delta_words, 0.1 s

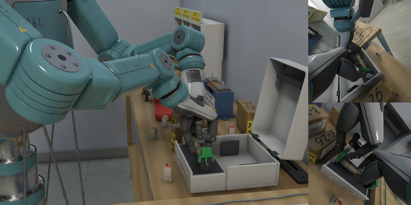R 98 348 745, 1 100 1, 99 -1 14, 3, tips 15 34 124, 16 59 124, 6 44 67. L 87 319 814, 1 100 -1, -14 1 99, 0, tips 15 -35 123, 16 -56 125, 6 -44 66. Base. Camera 422, 0 30 95, 100 2 0

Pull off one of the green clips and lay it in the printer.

R left 1 down 14 near 1 tipleft 1 close 3t504535483i506469484m500500497 L right 1 up 9 away 1 tipaway 0t504468485i507532482m500500497 B500500500
